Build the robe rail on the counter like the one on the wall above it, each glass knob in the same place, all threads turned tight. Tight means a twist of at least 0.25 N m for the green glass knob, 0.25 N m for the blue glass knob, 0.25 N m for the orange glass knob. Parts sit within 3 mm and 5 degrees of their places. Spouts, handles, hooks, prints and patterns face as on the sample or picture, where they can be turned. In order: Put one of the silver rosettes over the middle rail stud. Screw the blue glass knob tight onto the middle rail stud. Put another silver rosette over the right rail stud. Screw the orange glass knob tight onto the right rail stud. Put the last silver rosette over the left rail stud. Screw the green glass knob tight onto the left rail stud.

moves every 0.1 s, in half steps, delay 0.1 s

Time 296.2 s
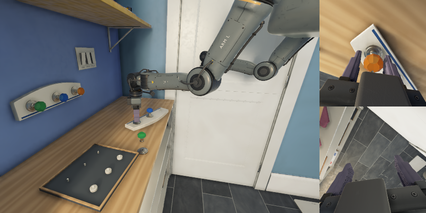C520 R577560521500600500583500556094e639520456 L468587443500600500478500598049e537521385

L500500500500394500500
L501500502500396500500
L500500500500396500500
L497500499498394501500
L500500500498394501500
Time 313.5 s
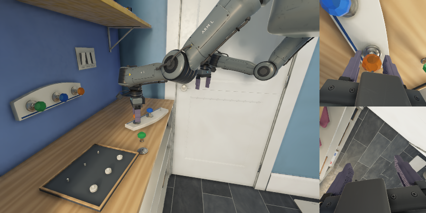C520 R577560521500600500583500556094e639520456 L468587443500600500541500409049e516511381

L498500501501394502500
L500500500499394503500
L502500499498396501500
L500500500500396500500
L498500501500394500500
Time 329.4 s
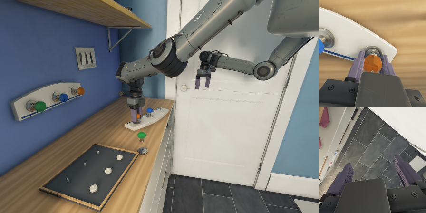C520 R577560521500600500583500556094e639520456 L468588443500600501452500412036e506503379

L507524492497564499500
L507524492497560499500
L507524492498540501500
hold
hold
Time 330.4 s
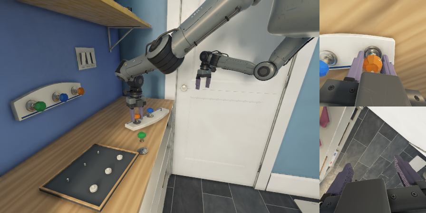C520 R577560521500600500583500556094e639520456 L468588443500600500418500442046e503500380

hold
L500500500500500500500
hold
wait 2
L500502500500454500506
L500502500500408500500e521522500
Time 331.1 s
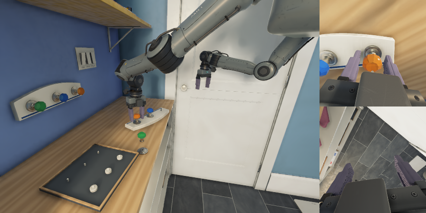C520 R577560521500600500583500556094e639520456 L468587443500600500418500443052e502499380

L502502499500392500500
L502500499500392500500
L498500501500392500500
L499498503500398500500
L500478500498432501500
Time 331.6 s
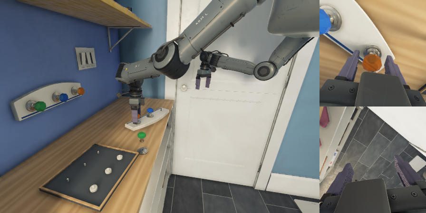C520 R577560521500600500583500556094e639520456 L468587443500600500501500400058e508505380

L501458497498468501500e512508505
L501462493500486500500
L505476488500492500500
L500476500504494502500e536526512
L499478494502494503500e579548529
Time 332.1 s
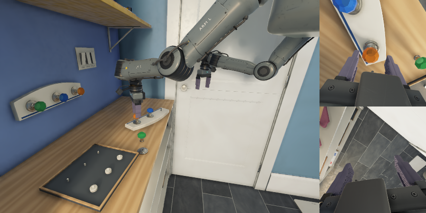C520 R577560521500600500583500556094e639520456 L469579442500600500536500407058e511507380

L516494454496488498500e603554527
L524502417496480498500e607552511
L524506401497474499500e603546492
L523512399497474499500e592540476
L524514401500474500500e580532462
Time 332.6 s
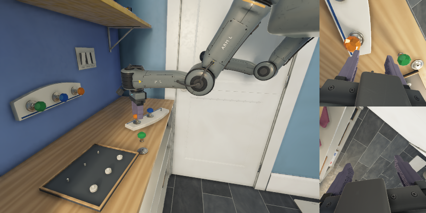C520 R577560521500600500583500556094e639520456 L472577428500600500550500413058e537521384

L523516402500474500500e570524461
L522516405498474501500e556518466
L523516407498474501500
L522520409500472500500
L521526412500472500500
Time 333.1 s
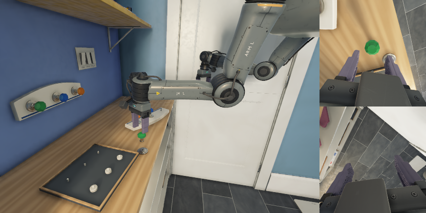C520 R577560521500600500583500556094e639520456 L477581403500600500568500427058e555527376

L515534434500476500500
L508542466500482500500
L501534490498488501500
L501516497
L501504502
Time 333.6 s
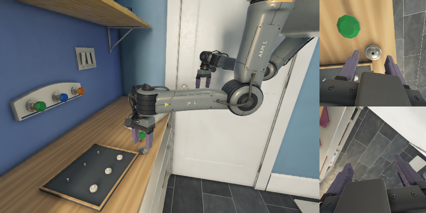C520 R577560520500600500583500556094e639520456 L481590386500600500583500444058e559529362

hold
hold
L500508500
L502522499
L501528497
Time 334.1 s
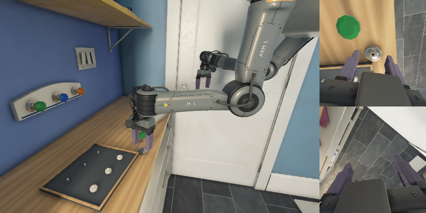C520 R577560521500600500583500556094e639520456 L482591386499600500583500445058e559529360

L499526498
L500518500502500499500
hold
hold
hold
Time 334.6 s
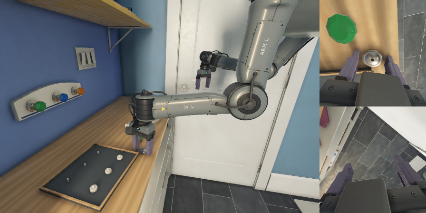C520 R577560521500600500583500556094e639520456 L482597386500600500583500445058e557528354

L500500500500500500475
hold
hold
hold
hold
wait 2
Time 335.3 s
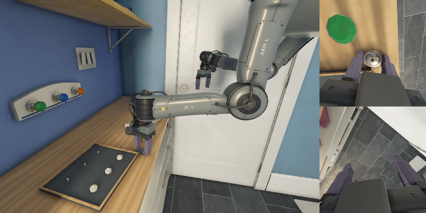C520 R577560521500600500583500556094e639520456 L482597386500600500583500445043e557528354

hold
L499474503500492500500
L500448509500484500500
L504442523500480500500
L509446536497478499500
L513458559497474499500
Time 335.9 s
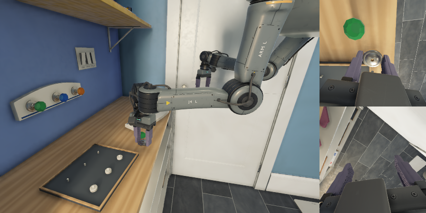C520 R577560521500600500583500556094e639520456 L482587389500600500589500455043e561529365

L515474583500470500500
L518484598500468500500
L521488603500466500500
L522488607503466501500
L522488607503466501500
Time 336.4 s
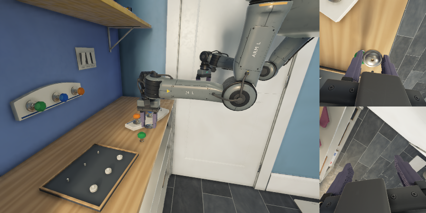C520 R577560521500600500583500556094e639520456 L488580414500600499599500484043e561528372

L521490606500466500500
L520490604500466500500
L520488604502466499500
L521488606502466499500
L522492607501466502500
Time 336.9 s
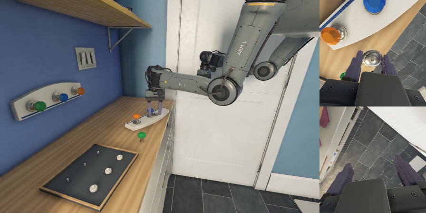C520 R577560521500600500583500556094e640520456 L493577443500600499599500517043e554526378

L521496606501466502500
L522500605502466499500
L522504605502466499500
L520518601502466499500
L518532593500468500500
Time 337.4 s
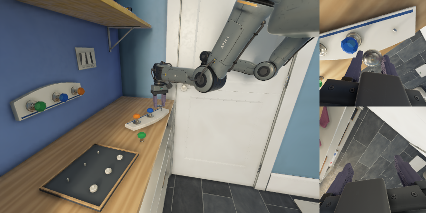C520 R577560521500600500583500556094e640520456 L500578472500600499588500548043e544520392

L515534574501472502500
L510528554503480501500
L507518528502490499500
hold
hold
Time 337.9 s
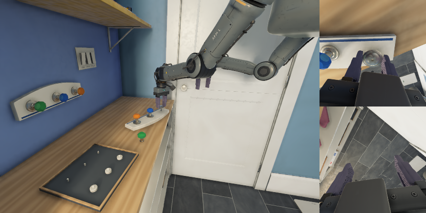C520 R577560521500600500583500556094e640520456 L502585487500600500577500564043e539510407

hold
L502502503
L501506506
L500512504
L500516500
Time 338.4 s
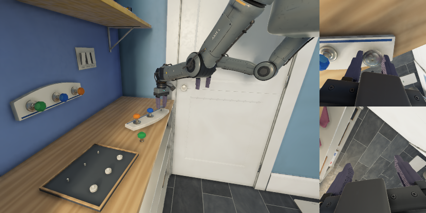C520 R577560521500600500583500556094e639520456 L503586488500600500577500564043e538510408

L500518500
L500518500
L500518500
L500516500
L500510500
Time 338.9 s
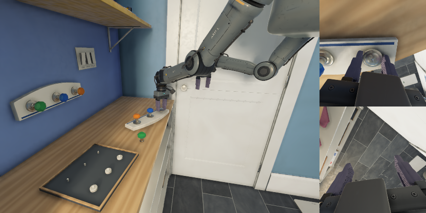C520 R577560521500600500583500556094e639520456 L503591488500600500577500564043e538508409

hold
hold
L500500500500500500515
hold
hold
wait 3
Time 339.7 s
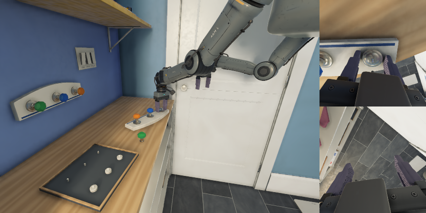C520 R577560521500600500583500556094e639520456 L503592488500600500577500564058e537508410

hold
hold
L500476496500494500494
L498450488500486500500
L489442465500480500500
L483446441500476500500
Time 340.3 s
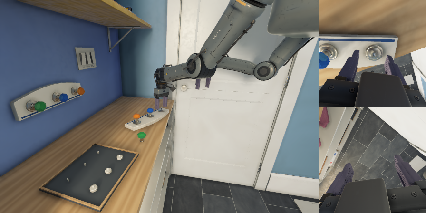C520 R577560521500600500583500556094e639520456 L502585486500600500572500569058e539511407

L476460417500474500500
L473476403498472501500
L471490397497472499500
L469498396499472498500
L469504396500472500500
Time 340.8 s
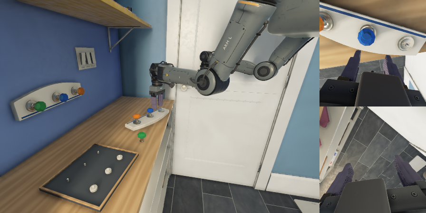C520 R577560521500600500583500556094e639520456 L496577465500600500555500584052e545522389

L471508397498472501500
L472512398498472501500
L471516399500472500500
L470518398500472500500
L470516398500472500500
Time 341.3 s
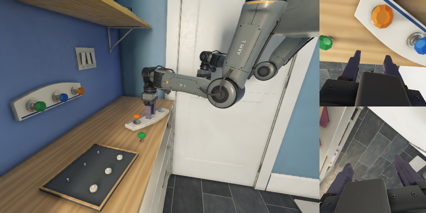C520 R577560521500600500583500556094e639520456 L487579433500600501528499596052e552527373

L471516399498472501500
L474516405498474501500
L478514421500478500500
L484512443500484500500
L490506471498492501500
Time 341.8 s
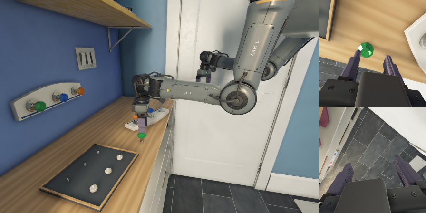C520 R577560520500600500583500556094e639520456 L479584408500600501504499600052e558528364

hold
hold
L500500500
L499504498
L499524498500498500500
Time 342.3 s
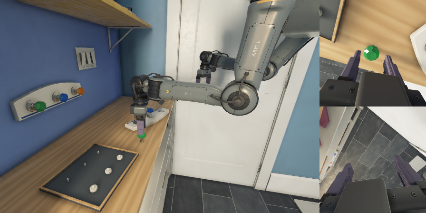C520 R577560521500600500583500556094e639520456 L479584406500600500502500600052e558529363

L498544497
L500546496
L499536498
L500520500
hold
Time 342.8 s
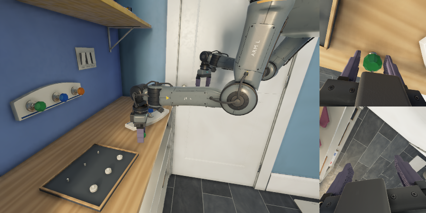C520 R577560521500600500583500556094e639520456 L478594405500600500501500600052e558528363

hold
hold
L501500502500498500475
hold
L500500500
hold
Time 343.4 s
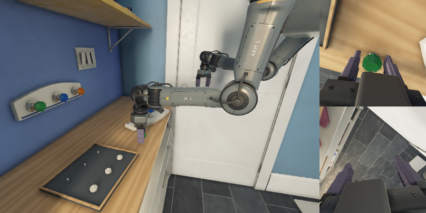C520 R577560521500600500583500556094e639520456 L479594406500600500501500600052e558528363

hold
hold
hold
hold
L503478510500494500500
L508458526500486500500
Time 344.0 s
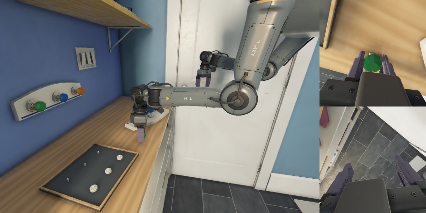C520 R577560521500600500583500556094e639520456 L479594406500600500500500600036e558528363

L514456554500480500500
L522460579501474497500
L525464594502472499500
L527466597500472500500
L529468596500472500500
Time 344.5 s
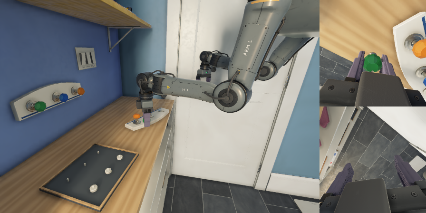C520 R577560521500600500583500556094e639520456 L483583422500600500480500598036e555528366

L527468597500470500500
L528470599500470500500
L528472599502472499500
L530480598502472499500
L529490601500470500500
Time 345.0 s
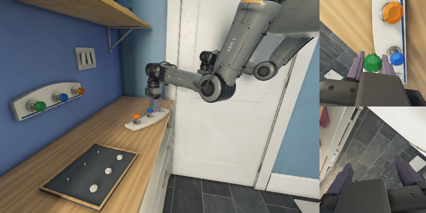C520 R577560521500600500583500556094e640520456 L492575451500600500451500587036e546525378

L530498602500470500500
L530502602502472499500
L527518597501472502500
L525532589501472502500
L522534571500478500500e507460565
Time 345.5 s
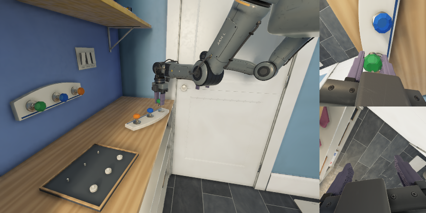C520 R577560521500600500583500556094e640520456 L500577479500600499429500570036e544516400

L516530548502484499500
L507520524503490501500
hold
L500500500500500500500
hold
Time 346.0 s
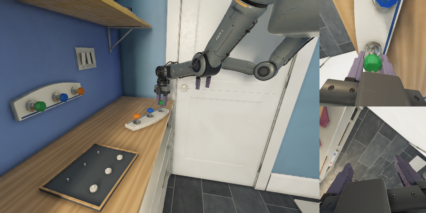C520 R577560521500600500583500556094e639520456 L503582488500600500422500562036e545509411

hold
hold
hold
L496502498
L494506497
L496512498
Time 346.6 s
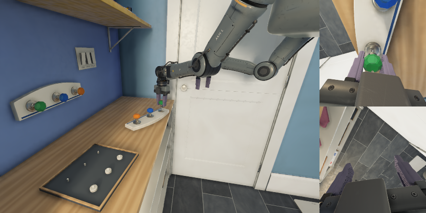C520 R577560521500600500583500556094e639520456 L503583488500600500422500562036e545509411

L500516500
L503518501
L501516502
L500510500
hold
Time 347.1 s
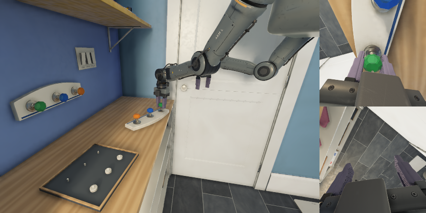C520 R577560521500600500583500556094e639520456 L502586488500600500422500562036e545508413

hold
L501506497500544500500
L501506497500590500500
L501506497500604500500
L501506497500604500500
L501506497500606500500
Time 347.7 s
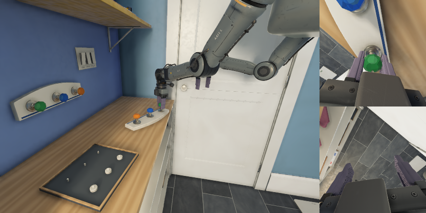C520 R577560521500600500583500556094e639520456 L502586488500600500463500593036e542509410

L501506497500606500500
L501506497500606500500
L501506497500606500500
L501506497500606500500
L501506497500606500500e465480506
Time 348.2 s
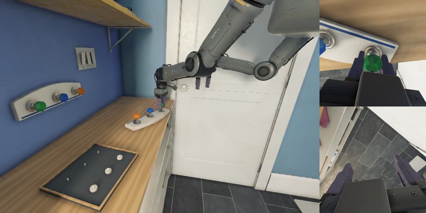C520 R577560521500600500583500556094e639520456 L502586488500600500558500581036e537509408

L501506497500606500500
L501506497500606500500
L501506497500606500500
L501506497500606500500
L501506497500606500500
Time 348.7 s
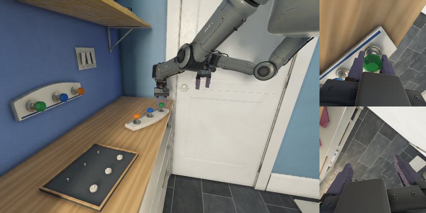C520 R577560521500600500583500556094e640520456 L502586488500600500600500505036e528503411

L501506497500606500500
L501506497500606500500
L501506497500606500500
L501508497500606500500
L501508497500606500500
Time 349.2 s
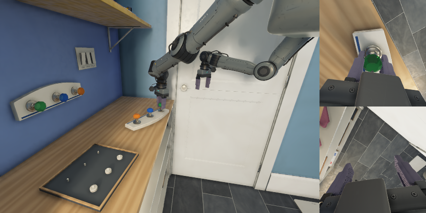C520 R577560521500600500583500556094e640520456 L502586488500600500558500418036e523494416

L501508497500606500500
L500508496500598500500
L500508496500562500500
hold
hold
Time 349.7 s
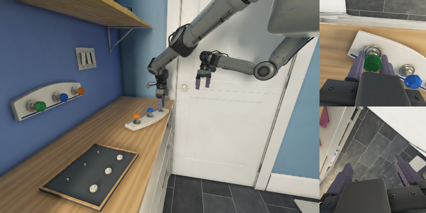C520 R577560521500600500583500556094e640520456 L502586488500600500467500406036e523488420

hold
L501508497500500500513
hold
hold
hold
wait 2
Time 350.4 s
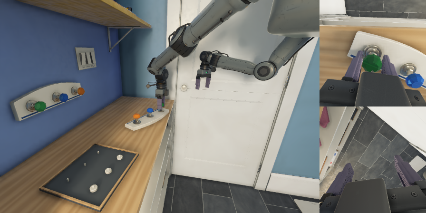C520 R577560521500600500583500556094e639520456 L502587488500600500465500406049e523488420

L502500499
hold
hold
hold
L500498500500456500500
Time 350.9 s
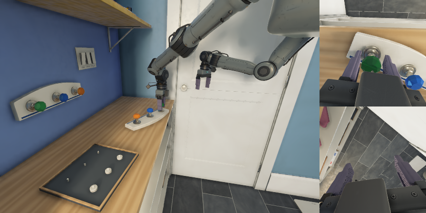C520 R577560521500600500583500556094e639520456 L503587488500600500465500406049e523489420

L500496500500412500500
L500498500500396500500
L500498500498394501500
L498498501500394500500
L500500500500394500500e512534477
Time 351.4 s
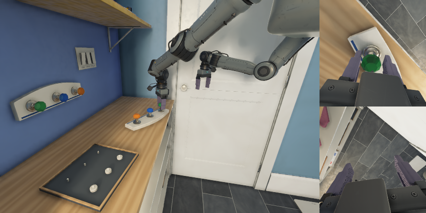C520 R577560521500600500583500556094e639520456 L503587488500600500537500407049e523493417

L499500498500394500500
L502500499500396500500
L500500500500396500500
L501500502500394500500
L500502500500396500500
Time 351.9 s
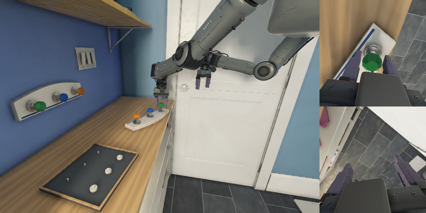C520 R577560521500600500583500556094e639520456 L502586488500600500600500492049e527502411

L500502500500396500500
L500500500498396501500
L500500500498396501500
L501500502501396502500
L500500500501396502500
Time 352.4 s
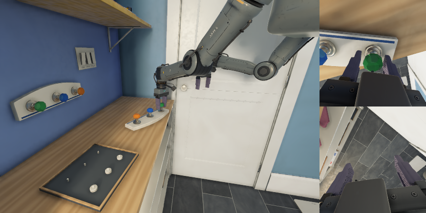C520 R577560521500600500583500556094e639520456 L502586488501600500560500580049e535508408

L500500500500396500500
L498500501500396500500
L500500500498396501500
L500500500498396501500
L501500502501396502500
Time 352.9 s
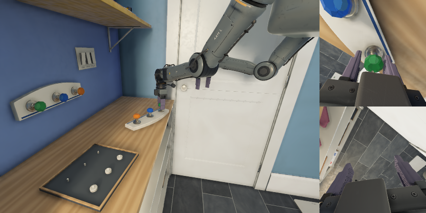C520 R577560521500600500583500556094e639520456 L503587487501600500464501593049e542510409

L498500501501396502500e513492515
L500500500498396501500
L497498499498394501500
L501500502500396500500
L500500500500396500500e509478527
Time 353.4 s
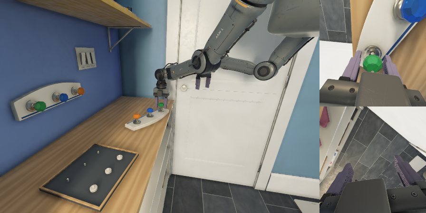C520 R577560521500600500583500556094e640520456 L502586488500600500402500518049e546506415

L500500500498396501500
L500500500498404501500
L500498500500440500500
L500500500500480500500
hold
